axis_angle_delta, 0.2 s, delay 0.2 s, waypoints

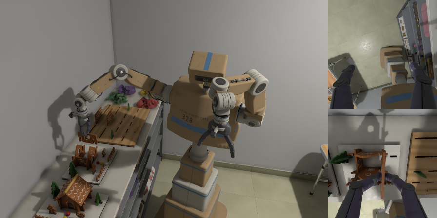R 390 -584 184, -4 -1 -100, -97 -25 4, 1, tips 0 -8 145, 0 10 146. L 399 187 401, 0 0 -100, 0 -100 0, 126, tips 0 75 146, 0 -74 147. Base. Camera 1249 365 1094, -76 -39 -51, -47 88 3

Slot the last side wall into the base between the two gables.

right position: 0.8 0.3 -1.1; rotation: 0.06 -0.23 0.97 2.0; gripper: 0.0; thumb: 0.0 1.2 -0.6; index: 0.0 -1.8 -0.9
left position: -0.1 0.0 0.0; rotation: -0.98 -0.15 0.11 0.1
base: 0.0 0.0 0.0
